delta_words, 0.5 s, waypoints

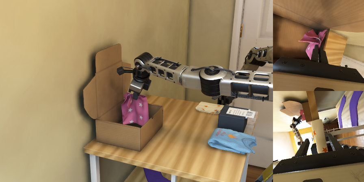R 409 658 1612, -70 7 -71, 3 100 7, 64. L -4 496 1315, -15 85 51, 37 -42 83, 4. Base. Camera 652, 0 34 94, 100 0 0

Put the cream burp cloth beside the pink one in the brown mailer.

R up 15 away 1 tipaway 0 close 20 L left 10 down 36 near 21 tipnear 1 tipleft 1 close 4 B500500500
